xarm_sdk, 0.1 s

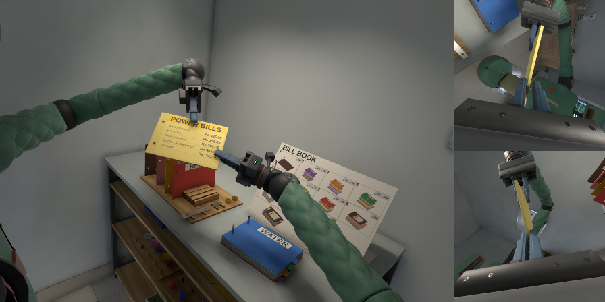R 662 108 298, -45 85 26, 42 46 -78, 4. L 657 226 368, -42 -67 -62, -42 -46 78, 14. Base. Camera 139 -436 605, 67 65 -36, 72 -68 10
right.set_servo_cartesian([662.3, 107.9, 298.4, -71.7, -34.6, 17.3])
right.set_gripper_position(33)
left.set_servo_cartesian([656.9, 225.7, 368.4, 128.3, -4.9, -35.9])
left.set_gripper_position(110)
base.move(0.0, 0.0, 0.0)

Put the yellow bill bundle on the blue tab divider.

right.set_servo_cartesian([662.4, 107.1, 298.2, -71.3, -34.5, 17.1])
right.set_gripper_position(0)
left.set_servo_cartesian([661.4, 233.0, 374.2, 128.3, -4.8, -35.9])
